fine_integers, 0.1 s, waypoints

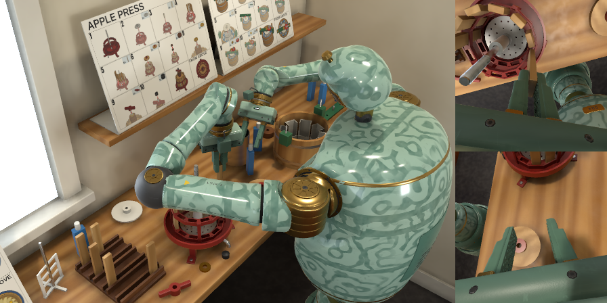R 442 -86 184, -17 64 -75, 96 27 1, 41. L 385 125 243, 0 1 -100, -51 -86 -1, 9. Base. Camera -287 916 1057, 51 -63 -59, -77 -63 1
44178,-8600,18443,-15182,-20020,-5764,4054,38519,12455,24312,-30215,8204,-15,887,0,0,0

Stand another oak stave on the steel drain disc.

44194,-8553,18438,-15133,-19911,-5638,4054,38514,12555,23107,-30213,8208,-14,0,0,13,1
